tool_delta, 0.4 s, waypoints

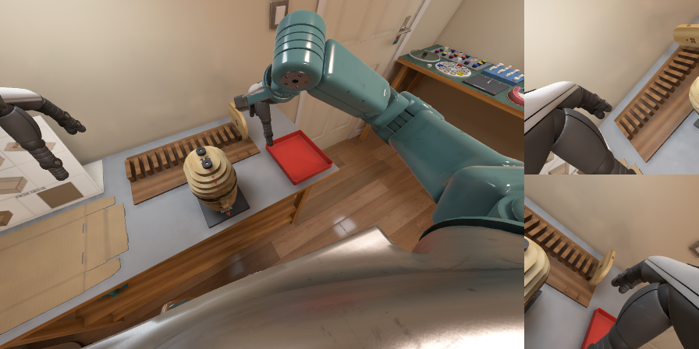R -1 296 356, 0 100 0, -35 0 94, 96, tips 15 -12 123, 21 106 124, 4 106 125. L -347 232 217, 0 100 0, 35 0 -94, 96, tips 15 12 123, 21 -106 124, 4 -106 125. Base. Head -20 56. Camera 612, 0 82 57, 100 0 0

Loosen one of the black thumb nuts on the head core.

R496502501500500500500 L504498500500500500500 B536420549
